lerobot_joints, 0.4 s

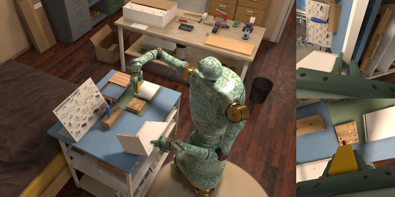R joints 110 83 -85 109 -131 129 41, 416 -447 255, 0 0 -100, -87 -50 0, 42. L joints 28 11 -34 101 62 -55 75, 529 -41 79, 47 -79 -40, -20 35 -92, 16. Torso joints 270. Base. Camera 1145 877 1562, -39 -61 -69, -85 53 0
{"right_j1.pos": 109.8, "right_j2.pos": 82.9, "right_j3.pos": -85.3, "right_j4.pos": 109.2, "right_j5.pos": -130.5, "right_j6.pos": 128.6, "right_j7.pos": 40.9, "right_grip.pos": 38, "left_j1.pos": 27.7, "left_j2.pos": 10.9, "left_j3.pos": -33.6, "left_j4.pos": 100.9, "left_j5.pos": 62.3, "left_j6.pos": -55.5, "left_j7.pos": 75.1, "left_grip.pos": 14, "t1.pos": 269.9, "forward.pos": 0.0, "left.pos": 0.0, "turn_left.pos": 0.0}

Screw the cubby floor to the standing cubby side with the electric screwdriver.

{"right_j1.pos": 109.8, "right_j2.pos": 83.0, "right_j3.pos": -85.2, "right_j4.pos": 109.4, "right_j5.pos": -130.6, "right_j6.pos": 128.8, "right_j7.pos": 40.9, "right_grip.pos": 1, "left_j1.pos": 37.4, "left_j2.pos": 11.2, "left_j3.pos": -36.1, "left_j4.pos": 108.4, "left_j5.pos": 63.5, "left_j6.pos": -81.5, "left_j7.pos": 100.1, "left_grip.pos": 0, "t1.pos": 270.4, "forward.pos": -0.2, "left.pos": 0.0, "turn_left.pos": 0.0}
